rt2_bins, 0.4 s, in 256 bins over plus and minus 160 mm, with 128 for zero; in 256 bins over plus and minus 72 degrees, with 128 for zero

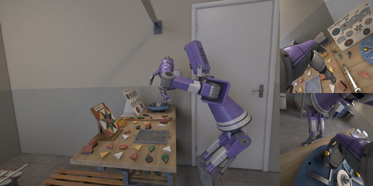R 410 -394 75, 0 0 -100, -50 86 0, 10, tips 14 29 107, 19 63 108, 6 45 63, -10 43 57. L 479 -79 343, 0 0 -100, -100 0 0, 96, tips 15 12 123, 21 -106 124, 4 -106 125, -13 -107 122. Base. Camera 320 1394 480, 21 -97 -15, -98 -21 -5

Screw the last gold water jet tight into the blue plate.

0 130 128 130 128 128 128 255 129 128 128 128 127 128 128 128 127 127 128 127 128 128 128 128 128 128 0 128 128 128 128 128 128 128 128 128 128 128 128 128 128 128
